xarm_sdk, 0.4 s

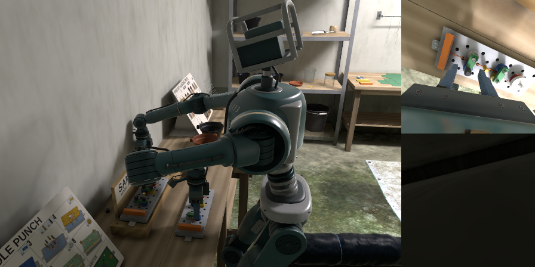R 603 -327 14, -1 -1 -100, 0 -100 1, 15. L 251 102 55, 0 0 -100, 17 -99 0, 48. Base. Camera 50 1036 781, 17 -90 -40, -98 -18 -2
right.set_servo_cartesian([603.5, -326.6, 13.7, 179.5, 0.6, -0.2])
right.set_gripper_position(118)
left.set_servo_cartesian([251.3, 101.7, 55.0, -179.8, 0.0, 9.6])
left.set_gripper_position(372)
base.move(0.0, 0.0, 0.0)

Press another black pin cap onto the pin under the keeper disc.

right.set_servo_cartesian([602.0, -325.3, 33.4, 179.5, 0.6, -0.2])
right.set_gripper_position(0)
left.set_servo_cartesian([253.4, 101.6, 70.6, -179.8, 0.0, 10.1])
